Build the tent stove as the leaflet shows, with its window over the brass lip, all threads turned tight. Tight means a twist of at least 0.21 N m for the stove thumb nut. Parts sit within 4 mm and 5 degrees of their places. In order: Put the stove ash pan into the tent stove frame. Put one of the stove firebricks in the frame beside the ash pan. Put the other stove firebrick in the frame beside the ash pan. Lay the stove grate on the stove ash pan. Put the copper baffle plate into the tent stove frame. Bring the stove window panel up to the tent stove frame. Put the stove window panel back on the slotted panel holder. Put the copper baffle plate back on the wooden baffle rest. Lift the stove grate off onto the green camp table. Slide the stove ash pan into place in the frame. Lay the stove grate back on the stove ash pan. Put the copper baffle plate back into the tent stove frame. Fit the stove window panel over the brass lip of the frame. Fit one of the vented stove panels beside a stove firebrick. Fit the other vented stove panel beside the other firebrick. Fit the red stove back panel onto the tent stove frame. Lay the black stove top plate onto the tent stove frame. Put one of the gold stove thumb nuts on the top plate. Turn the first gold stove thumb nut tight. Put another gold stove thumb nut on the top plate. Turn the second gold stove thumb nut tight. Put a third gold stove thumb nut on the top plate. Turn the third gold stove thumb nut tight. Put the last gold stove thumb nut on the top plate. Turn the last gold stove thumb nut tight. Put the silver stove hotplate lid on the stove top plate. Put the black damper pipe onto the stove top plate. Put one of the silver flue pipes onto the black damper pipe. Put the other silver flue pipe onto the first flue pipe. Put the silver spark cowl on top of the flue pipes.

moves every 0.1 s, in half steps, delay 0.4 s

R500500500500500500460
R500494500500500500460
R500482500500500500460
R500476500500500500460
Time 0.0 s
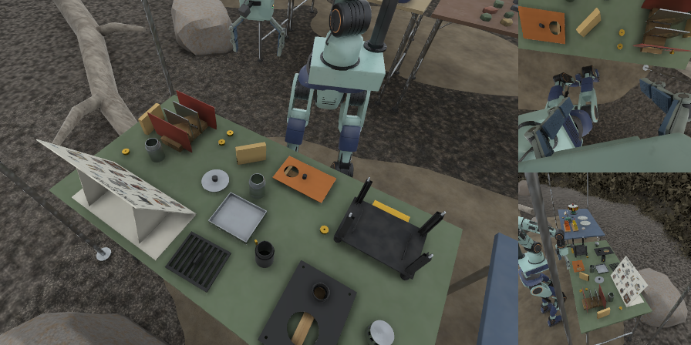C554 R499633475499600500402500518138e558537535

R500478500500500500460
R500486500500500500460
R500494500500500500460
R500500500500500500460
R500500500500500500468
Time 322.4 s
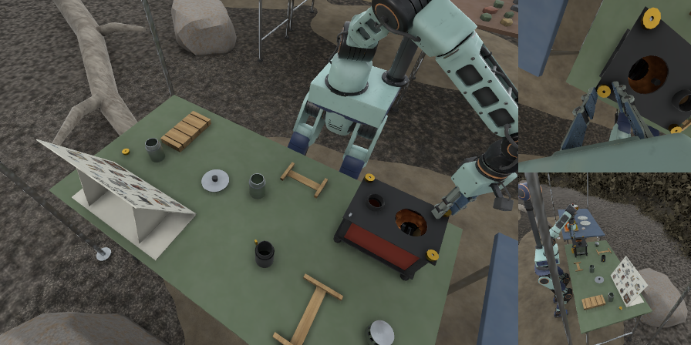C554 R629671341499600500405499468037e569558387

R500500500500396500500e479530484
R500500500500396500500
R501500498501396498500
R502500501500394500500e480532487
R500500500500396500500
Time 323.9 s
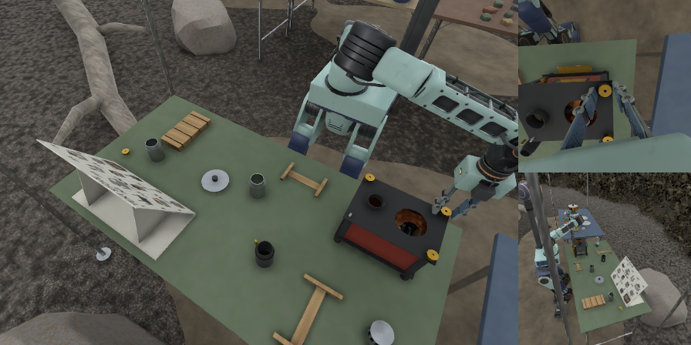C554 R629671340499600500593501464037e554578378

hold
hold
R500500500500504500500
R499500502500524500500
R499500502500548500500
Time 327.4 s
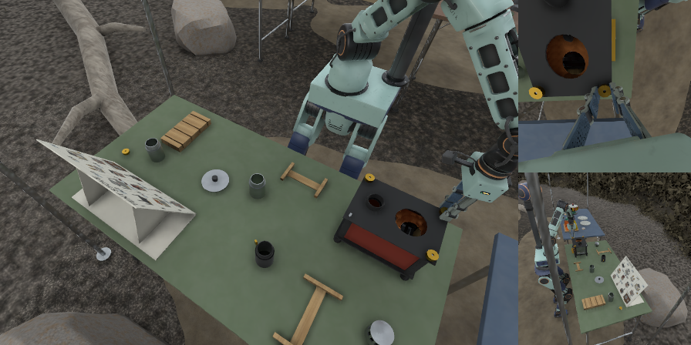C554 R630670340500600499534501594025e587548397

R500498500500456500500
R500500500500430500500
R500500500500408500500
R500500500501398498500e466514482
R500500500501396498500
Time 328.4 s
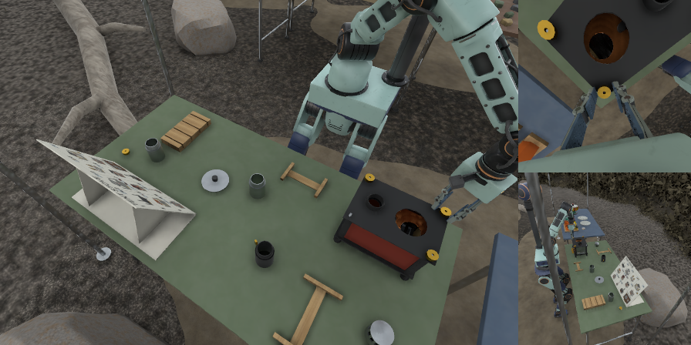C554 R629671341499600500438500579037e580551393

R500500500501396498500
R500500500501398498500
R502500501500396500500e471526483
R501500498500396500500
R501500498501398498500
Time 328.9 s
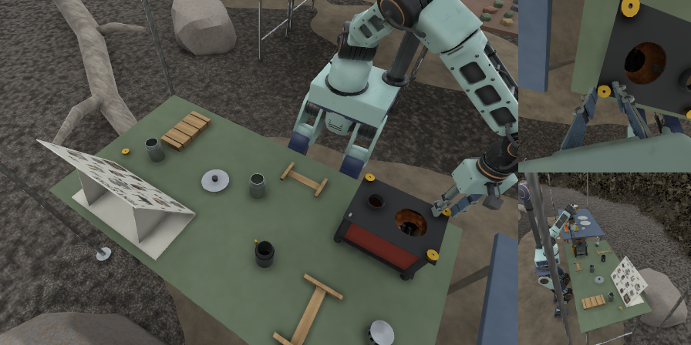C554 R629671341499600500400499494037e572556389

R500500500501398498500
R499500502500396500500e473528486
R500500500500396500500
R500500500501398498500
R500500500501396498500e479530489
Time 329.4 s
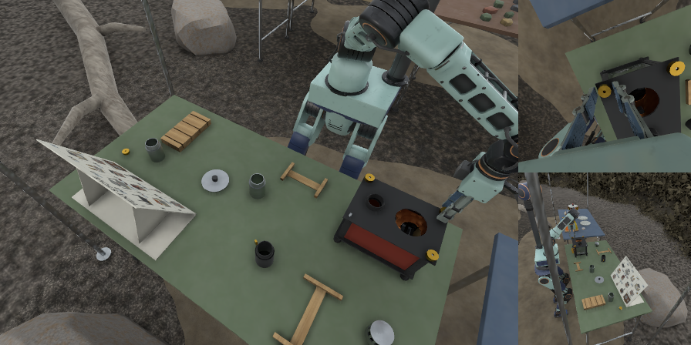C554 R630671341499600500448500414037e564563384

R500500500500398500500
R500500500500396500500e481530488
R500500500500400500500
R500500500501414498500
R500500500501434498500
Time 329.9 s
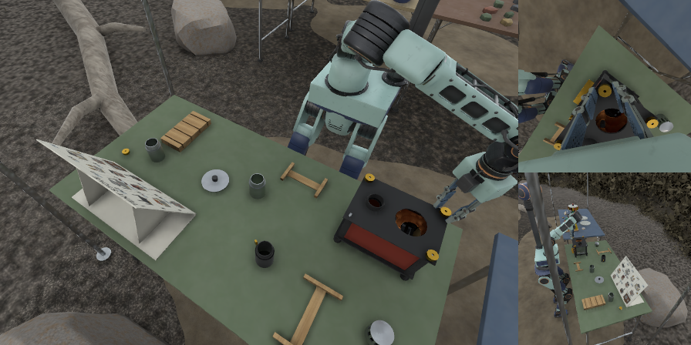C554 R629671341499600500542500409037e558571381

R500500500500462500500e493514496
hold
R502500501500498500500
R500500500
hold
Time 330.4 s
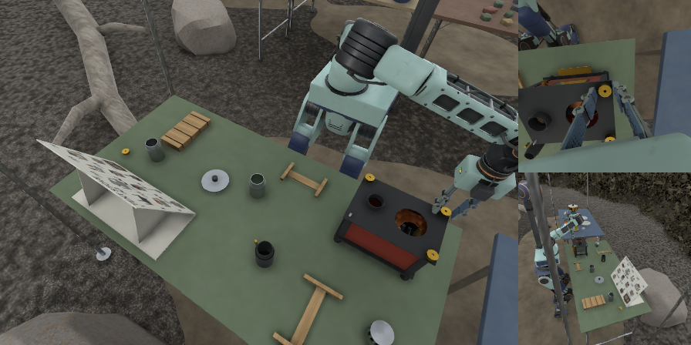C554 R629671341499600500593501464037e554577378

hold
hold
R500500500500500500477
hold
hold
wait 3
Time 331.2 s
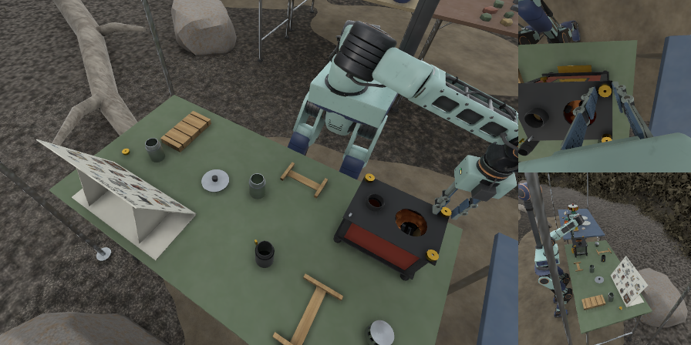C554 R630671341499600500594501466032e554578378

R498500499500514500500
R498500499500536500500
R500500500499560502500
R499500502499586502500e511478508
R499500502499600502500
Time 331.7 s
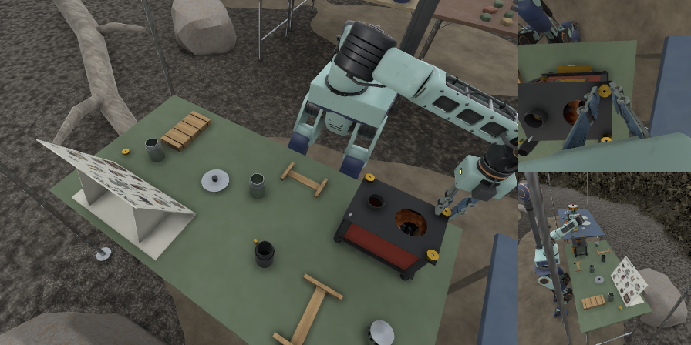C554 R630671341499600500594501465025e554578378

R499500502500604500500
R500500500499604502500e520472510
R500502500501604503500
R500502500502606501500
R499502502500606500500
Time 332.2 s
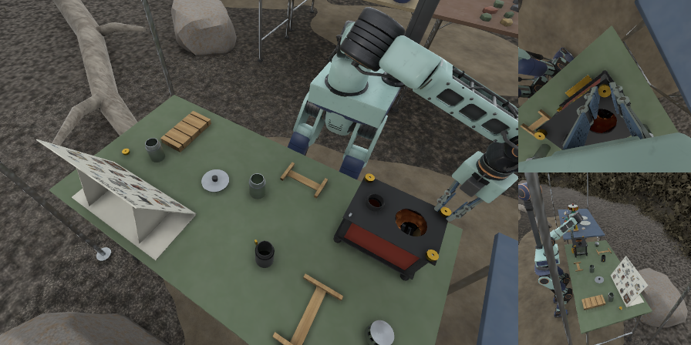C554 R630671341499600500549500413025e557573380

R499502502501604503500e525474513
R500502500501602503500
R500502500501604503500
R499502502499606502500e525476513
R499502502499604502500
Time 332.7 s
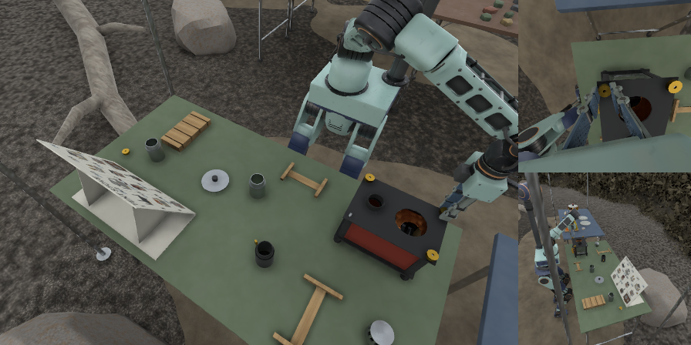C554 R630671341500600499455499411025e562564384

R497502501499602502500
R497502501501602503500
R497502501501604503500
R497502501501606503500e529484513
R497504501501604503500
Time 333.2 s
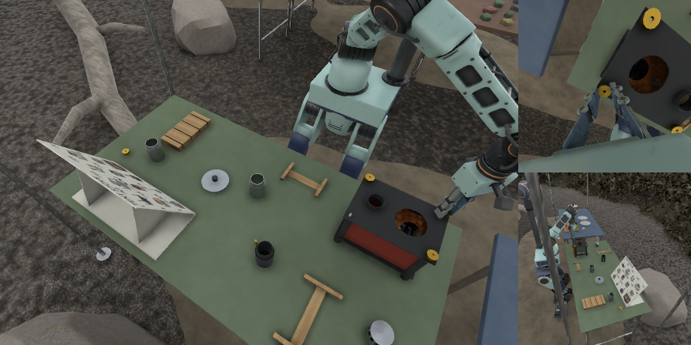C554 R630671341500600500401500486025e569558387

R497504501501604503500
R497504501501604503500
R497504501501604503500e532490512
R497504501501604503500
R497504501501594503500
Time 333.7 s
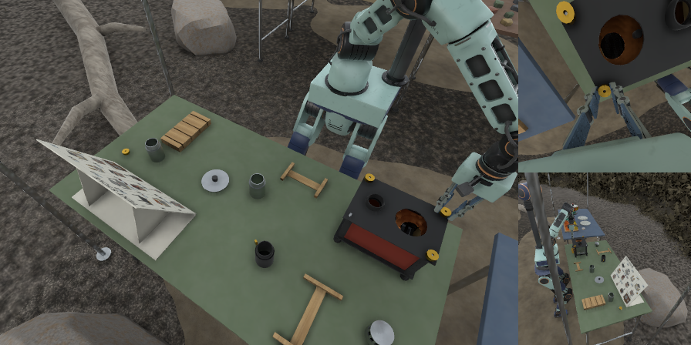C554 R630670341500600500433500574025e577553392

R497504501503578504500
R497504501503554504500
R497504501501524503500
hold
hold
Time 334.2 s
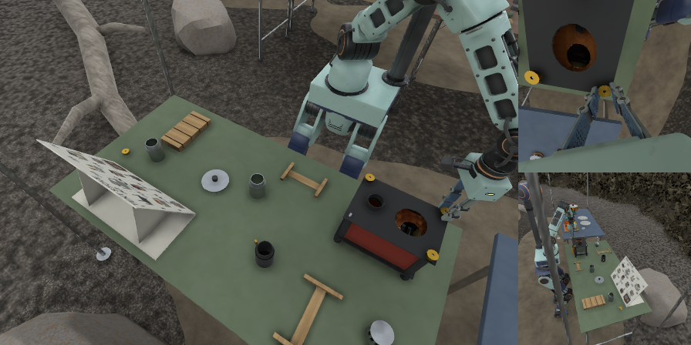C554 R630670340500600499518501598025e585549396

R497504501501494503512
R497504501501488503500e492504494
R500502500500474500500
R500500500500456500500
R502500501500430500500
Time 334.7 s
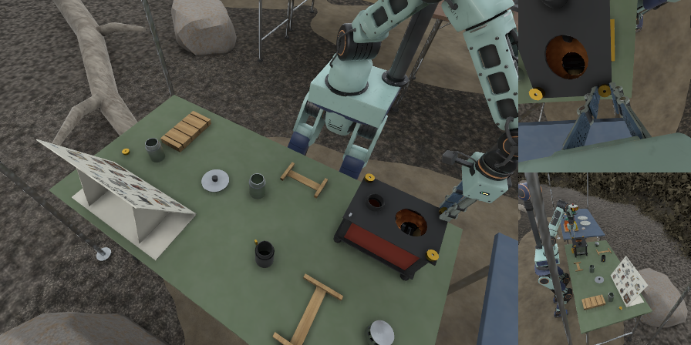C554 R630670340500600500535500594025e588548397

R500500500501408498500
R500500500501398498500
R500498500501396498500e465514484
R502498501501396498500
R500500500501398498500
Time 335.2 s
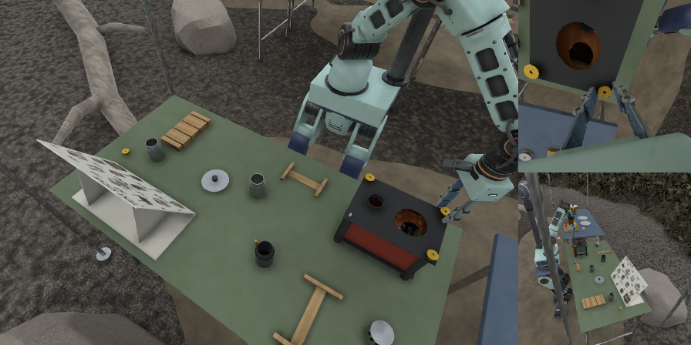C554 R630671341499600500492500600037e585549395

R500500500500396500500e470520484
R500500500500398500500
R498500499501396498500
R500500500501396498500
R500500500501398498500e469524482
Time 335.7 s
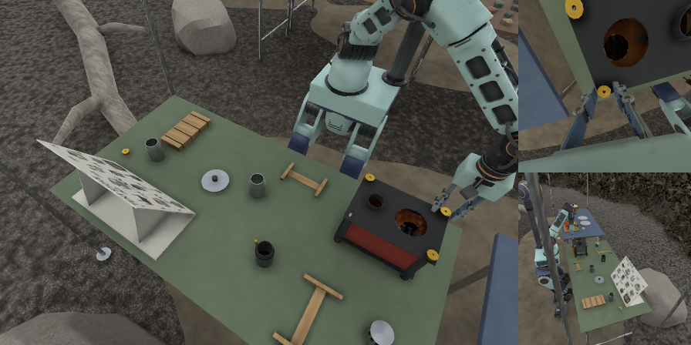C554 R630671341499600500414499551037e577553391

R500500500500396500500
R499500497500396500500
R502500501501396498500e472530485
R502500501501396498500
R498500499500396500500
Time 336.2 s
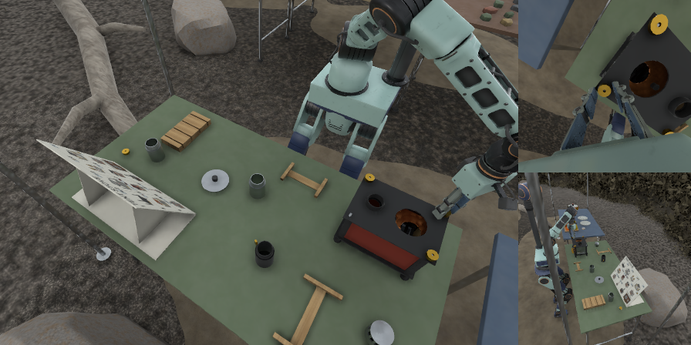C554 R629671341499600500409499458037e568559387

R500500500500396500500e476530485
R500500500501394498500
R500502500501396498500
R500500500500398500500e481530488
R500500500500398500500
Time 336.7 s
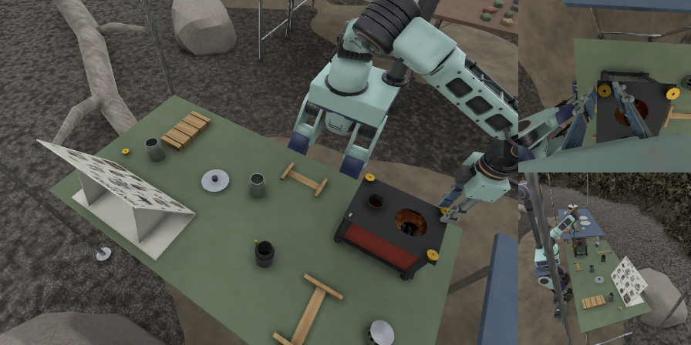C554 R629671341499600500484499401037e562566383

R500500500500398500500
R500500500500412500500
R500500500501432498500e488520494
R500500500500462500500
R500500500500488500500
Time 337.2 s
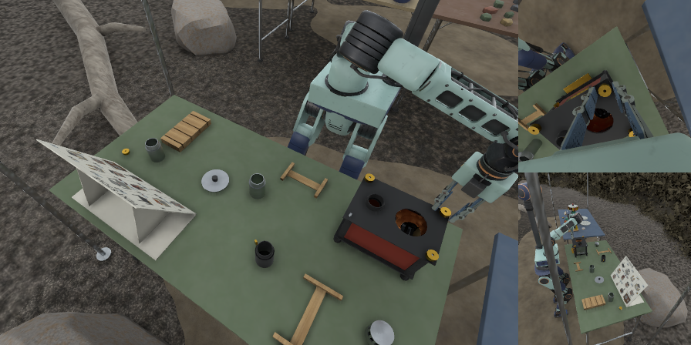C554 R630671341499600500572501431037e556574379

hold
hold
R500500500500500500477
hold
hold
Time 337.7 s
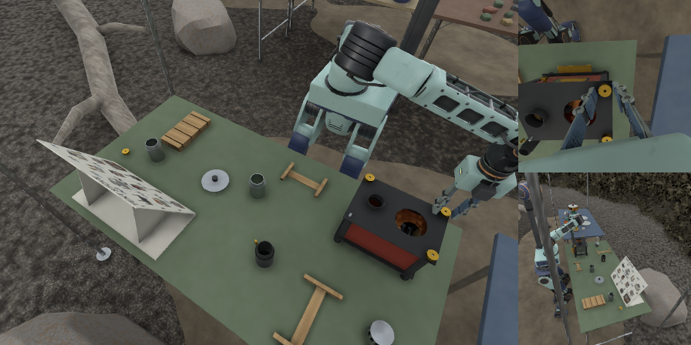C554 R630671341499600500594501466037e554578378

hold
hold
hold
R499500502500504500500
R499500502500524500500
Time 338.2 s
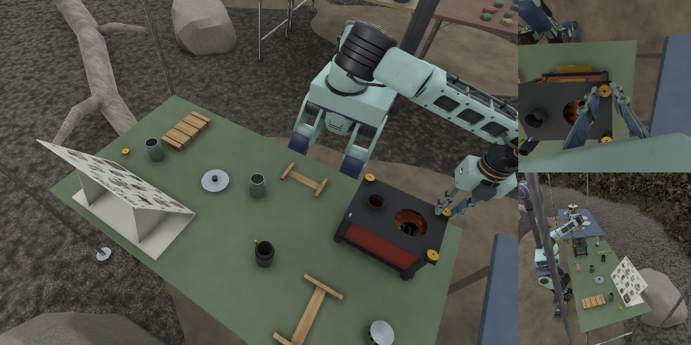C554 R630671341499600500594501466025e554578378

R499500502500548500500e503490504
R499500502500574500500
R499502502500594500500
R499502502499602502500e515472510
R499502502499606502500
R500502500502604501500
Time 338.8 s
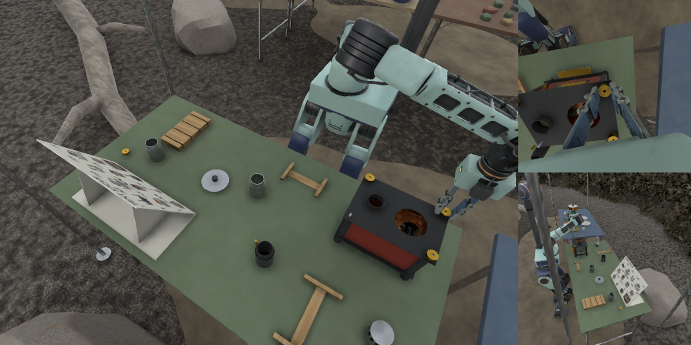C554 R630671341499600500586501450025e555577379

R500502500502604501500e521474511
R500502500501606503500
R500502500501606503500e525474513
R500502500501604503500
R500502500499604502500
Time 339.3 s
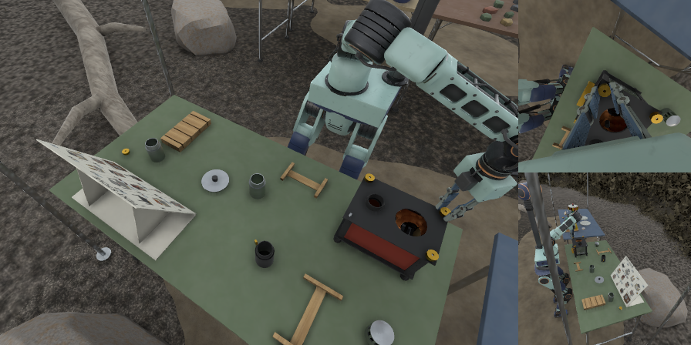C554 R630671341500600500512500401025e559569381

R500502500499604502500e525476513
R500502500499604502500
R500502500499602502500
R498502499501604503500
R498502499501604503500e529482513
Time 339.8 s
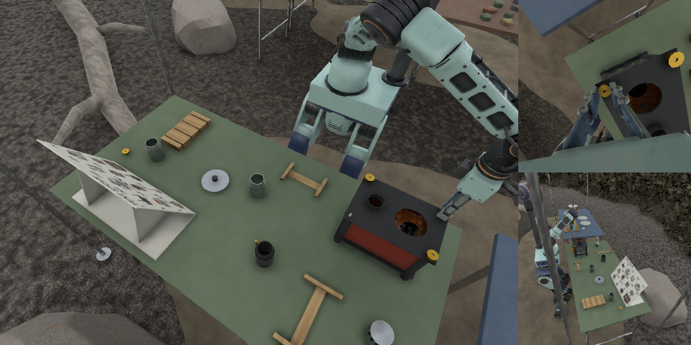C554 R630671341499600500425499434025e566561385

R497504501501604503500
R497504501499602502500
R497504501500602504500
R497504501500602504500e532486512
R497504501501604503500
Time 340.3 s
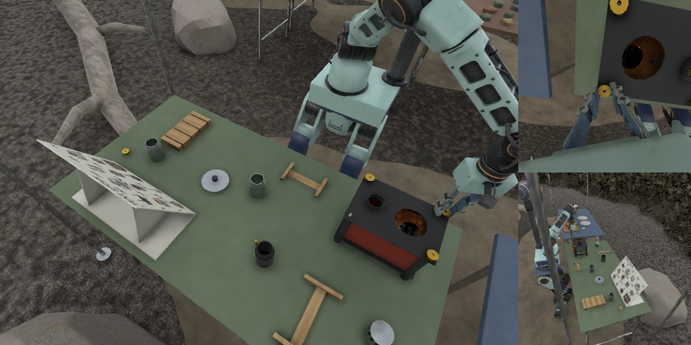C554 R630670341500600500403500525025e573555389

R497504501501604503500
R497504501501600503500
R497504501501586503500e524494510
R497504501501568503500
R497504501501538503500
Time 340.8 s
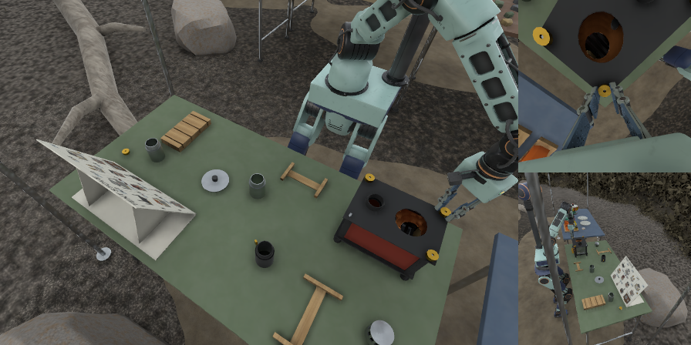C554 R630670341500600500466500594025e581551394

hold
hold
R497504501501496503512
R497504501501488503500
R497504501500474500500
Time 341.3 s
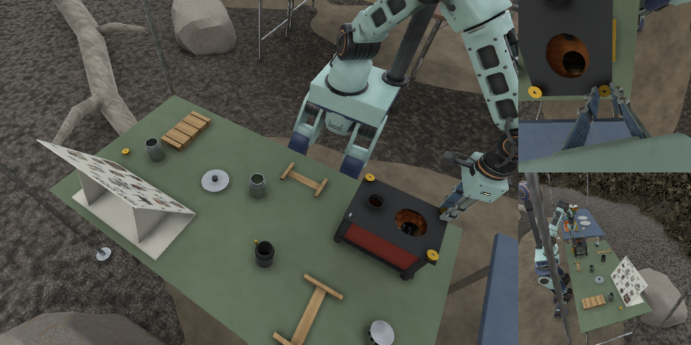C554 R630670340500600499533501594025e587549397

R497504501500456500500
R497504501502428501500
R497502501502406501500e471514483
R500500500501396498500
R500500500501396498500
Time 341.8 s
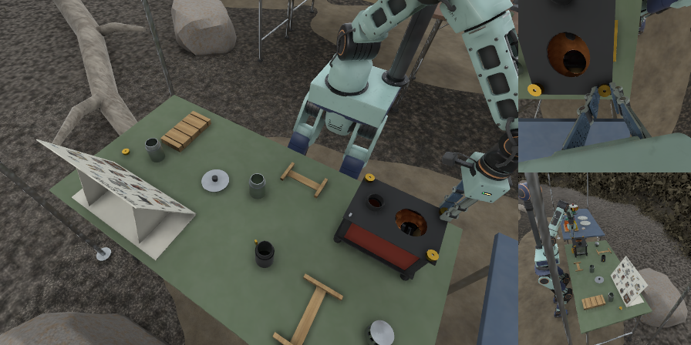C554 R630670340500600499526501597025e586549396

R502500501500396500500
R503500499498396499500e467516485
R500498500501398498500
R498500499501398498500
R500500500501396498500
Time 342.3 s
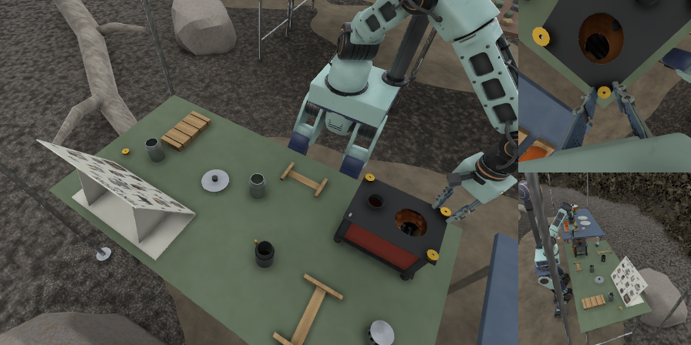C554 R629671341499600500447499585037e579552393

R500500500500394500500e468524483
R500500500500396500500
R500500500501396498500
R500500500501396498500
R500500500500398500500e473530483
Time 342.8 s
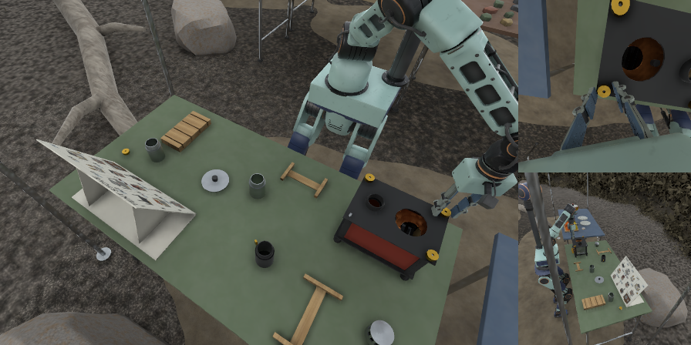C554 R630671341499600500400499503037e571556389

R502500501500396500500
R500500500500396500500
R500500500500398500500
R500500500501398498500e476532485
R500500500501396498500
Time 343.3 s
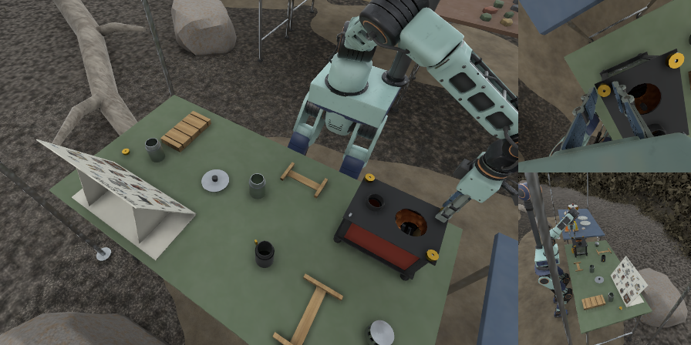C554 R630671341499600500440499420037e564563384

R498500499500396500500
R502500501500398500500e484530487
R500500500500398500500
R498502499500412500500
R500500500500434500500
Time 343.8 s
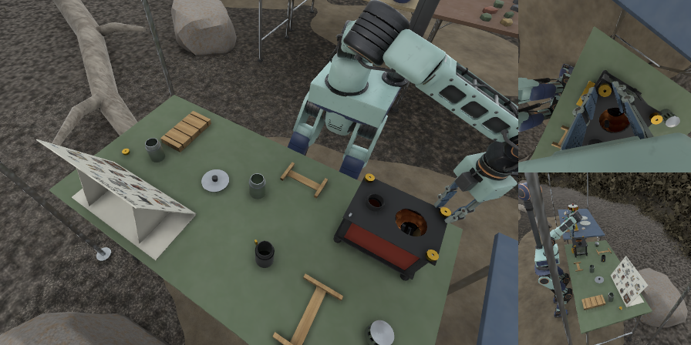C554 R629671341499600500533500406037e557571381

R502500501500462500500
hold
hold
R500500500
R500500500500500500477
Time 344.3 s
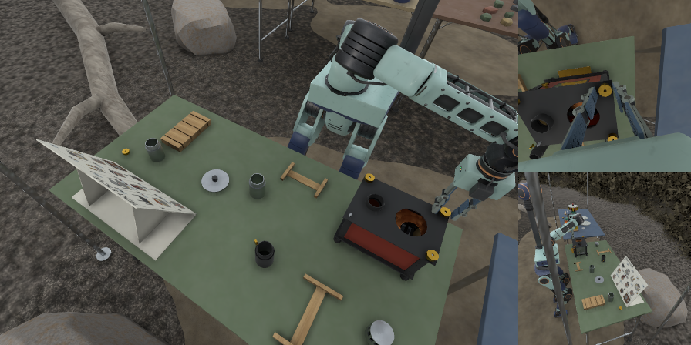C554 R629671341499600500592501461037e554577378

hold
hold
hold
hold
hold
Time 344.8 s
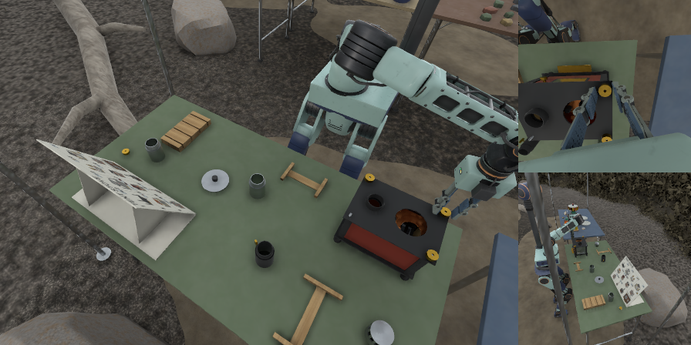C554 R630671341499600500594501466032e554577378

R498500499500504500500e496506500
R498500499500524500500e497502501
R498500499500548500500
R498500499500574500500
R500500500500594500500e513474509
R500500500499602502500
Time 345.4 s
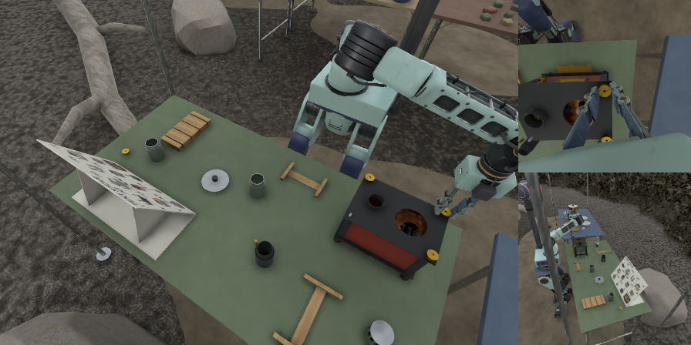C554 R630671341499600500594501465026e554578378

R500500500501604503500
R500500500501602503500e520474510
R499500502500604500500
R499500502500604500500
R500502500499604502500e523472512
